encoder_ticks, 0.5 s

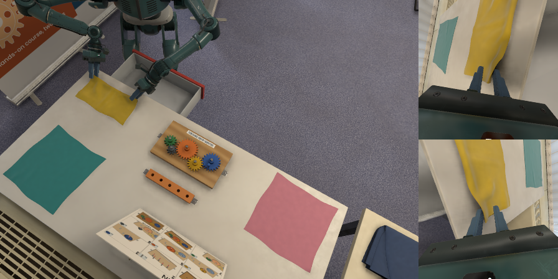R joints 109 57 -124 139 -145 80 32, 441 -240 835, 71 -17 -68, 58 -40 71, 24. L joints 93 26 -106 84 -71 27 -87, 579 -29 837, 32 -70 -64, -59 38 -71, 23. Torso joints 255. Base. Camera 1345 231 1955, -42 8 -90, 6 100 6
3290,2694,632,3633,398,2953,2409,24,3107,2349,844,3006,1245,2351,1060,23,255,0,0,2048

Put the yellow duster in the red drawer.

3345,2725,689,3667,565,2944,2369,31,3170,2374,825,3049,1281,2426,1100,27,255,0,0,2048
